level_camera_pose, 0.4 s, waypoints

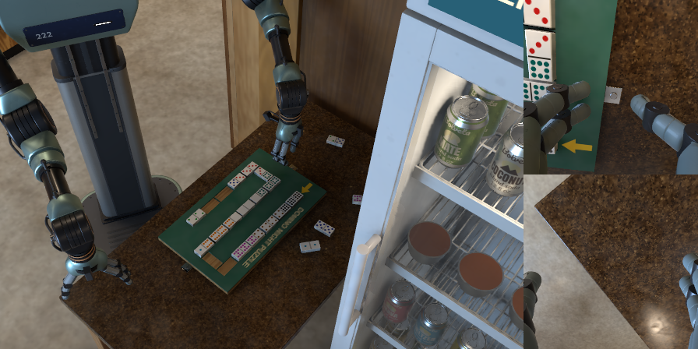R -395 1287 699, 0 100 0, 95 0 32, 126, tips 0 -75 146, 12 74 147, -12 74 147. L 73 1337 1152, -1 100 -1, 58 1 81, 37, tips 0 27 145, 12 -26 147, -12 -26 147. Base. Camera 1398, 0 78 63, 100 0 0
R401822425500600500595500532126t500500500i500500500m500500500 L518834538499600499558501581037t500500500i500500500m500500500 B500500500

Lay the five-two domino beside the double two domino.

L553835560500600500542500591037t500501500
